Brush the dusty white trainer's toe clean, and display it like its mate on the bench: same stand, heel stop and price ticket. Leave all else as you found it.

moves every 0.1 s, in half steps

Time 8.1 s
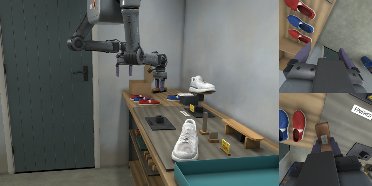C512 R539579654500600500560500420035e494518576 L473562696500600500412500453094e396503649

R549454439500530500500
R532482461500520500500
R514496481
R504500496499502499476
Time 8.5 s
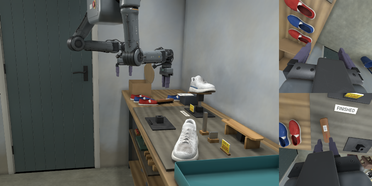C512 R547573645500600501546501411025e493518572 L473562696500600500412500453094e396503649

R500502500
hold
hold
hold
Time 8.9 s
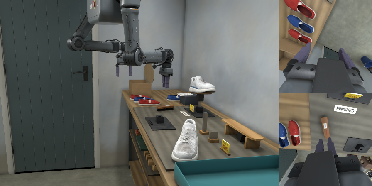C512 R547573645500600500546500411010e493518571 L473562696500600500412500453094e396503649

hold
R504514498500502500540
R508532497500504500540
R507552498500502500540
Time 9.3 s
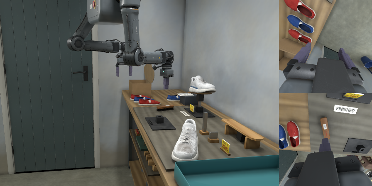C512 R548576644500600500545500411000e493518572 L473562696500600500412500453094e396503649

R503570500500500500540
R500578500500500500540
R500578500500500500540
R500578500500500500540
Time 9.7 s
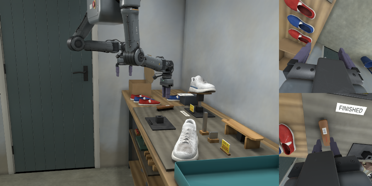C512 R548593644500600500545500411037e494518575 L473562696500600500412500453094e396503649

R500574500501500499527
R500562500
R501548499500500500500
R500532500
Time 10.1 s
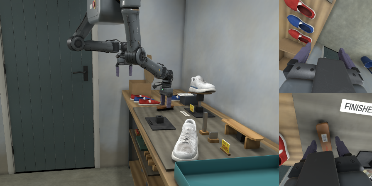C512 R548607644500600500545500411064e496517579 L473562696500600500412500453094e396503649

R500518500
R500508500
hold
R500500500
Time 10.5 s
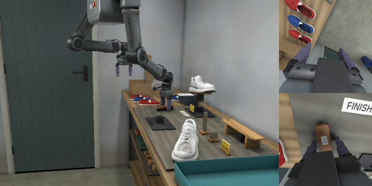C512 R548610644500600500545500411064e497517580 L473562696500600500412500453094e396503649

hold
R499500499500500500460
R500500500500500500460
R500500500500500500460
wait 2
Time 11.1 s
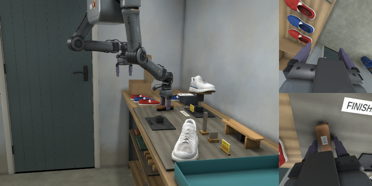C512 R548610644500600500545500411049e497517580 L473562696500600500412500453094e396503649

R500500500500500500460
R500500500500500500460
R500500500500500500490
R500496500500500500490
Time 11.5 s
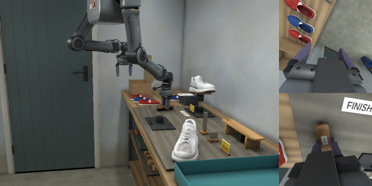C512 R548610644500600500545500411035e497517580 L473562696500600500412500453094e396503649

R501476499500500500490
R504450496
R509412487
R517382478
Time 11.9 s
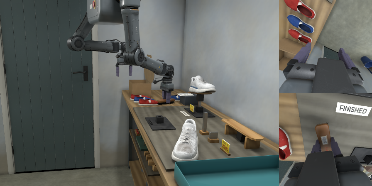C512 R549595642500600500545500411035e494518575 L473562696500600500412500453094e396503649

R525378466500498500500
R526394465
R521426470
R513454482
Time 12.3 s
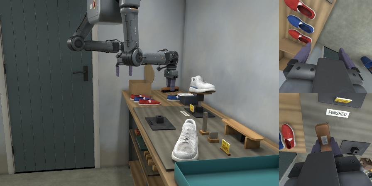C512 R554574636500600500546500411035e492518569 L473562696500600500412500453094e396503649

R507478493
hold
hold
hold
hold
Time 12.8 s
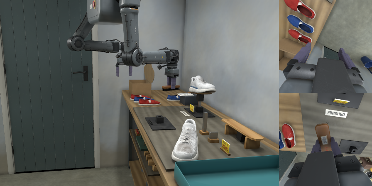C512 R555573635500600500546500411035e492518569 L473562696500600500412500453094e396503649

B501496494
B501489484
B502481472
B503474462
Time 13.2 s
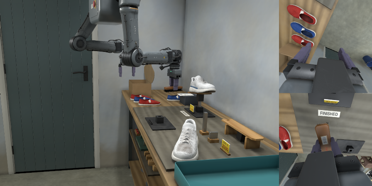C512 R559573624500600500540500408035e492518564 L481562690500600500409500459094e400503647

B503467452
B503461444
B504456436
R500500497 B504453431
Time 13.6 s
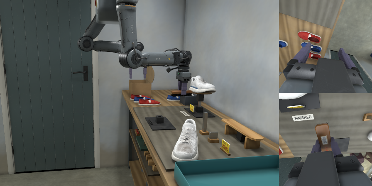C512 R567573588500600500523500403035e490518543 L502562667500600500403500476094e414503641

B504450427
B503448424
B503448424
B503449425
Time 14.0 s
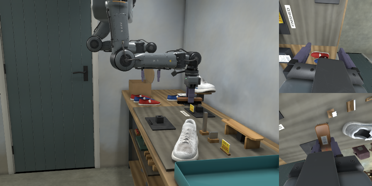C512 R567573541500600500500500400035e482518515 L522562633500600500400500500094e430503629

B504451428
B504454432
B503458438
B503463446
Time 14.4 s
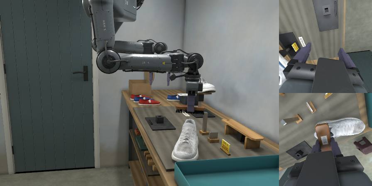C512 R558573502500600500479500402035e469518493 L533562601500600500402500520094e443503615

B503469455
B502476465
B502483476
B501491487
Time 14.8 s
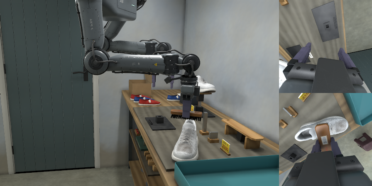C512 R550573483500600500470500405035e460518482 L536562584500600500404500529094e448503606

hold
hold
hold
hold
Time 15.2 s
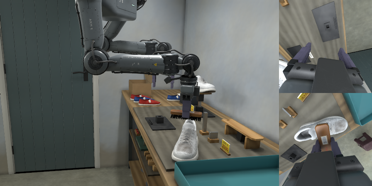C512 R550573484500600500469500405035e460518481 L536562585500600500404500530094e448503606

hold
hold
R499512486504500498500 L504502487
R497528470508500497500 L508504470
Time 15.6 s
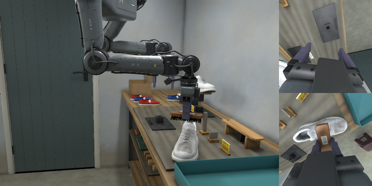C512 R550575481501600502469502405035e459518482 L536562582500600500404500530094e449503606

R495554458514500496500 L518508447
R493574451517500496500 L525512423
R495564461512500495500 L531516405
R497542476505500497500 L534518393
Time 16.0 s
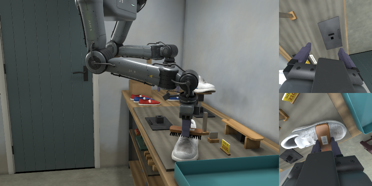C512 R549588472504599513470513406035e461518490 L542565564500600501404500530094e464510613

R499520489501500499500 L533516390
L533516390
R500500500 L532518392
L533516390
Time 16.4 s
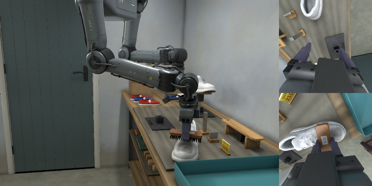C512 R549590471504599513470514406035e462518490 L550569540500600501405500530094e484517605

L533516390
L535518392
L534520396
L530528403499502501500
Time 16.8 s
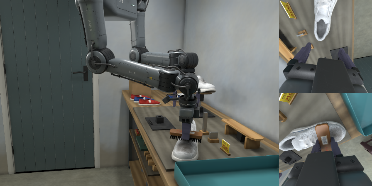C512 R549590471504599513470514406035e462518490 L557574516500600501405500530094e501518590

L523550424
L515572447
R499500501 L508586473499500499500
L502590491
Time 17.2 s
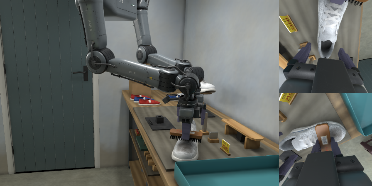C512 R549590471504599513470514406035e462518490 L561590506500600501405499530094e511516579

L499582501
L500566503
L500542500
L500520500
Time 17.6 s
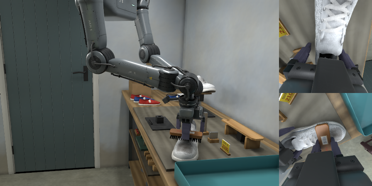C512 R549590471504599513470514406035e462518490 L560603506500600500405500530094e515514576

L500508500
hold
hold
L499500501500500500464
hold
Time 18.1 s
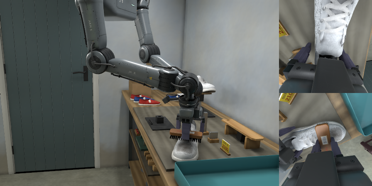C512 R549590471504599513470514406035e462518490 L560603506500600500405500530094e515514576

hold
hold
hold
hold
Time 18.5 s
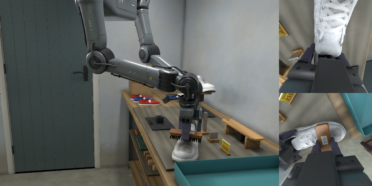C512 R549590471504599513470514406035e462518490 L560603506500600500405500530068e515514576

hold
hold
hold
R502506504
